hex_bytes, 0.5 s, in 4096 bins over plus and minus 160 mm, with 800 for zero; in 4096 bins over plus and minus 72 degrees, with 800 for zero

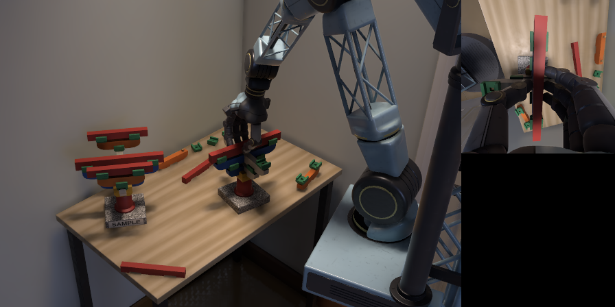R 52 1003 1546, -17 99 2, -53 -11 84, 18, tips 0 -21 176, 30 19 179, 0 20 178, -30 20 178. Camera 1226, 1 56 83, 100 -1 0

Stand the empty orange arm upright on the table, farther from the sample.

7BC9A25F881F7F777AAD18007277F98008E17F98008DB7FD8008CC7F6
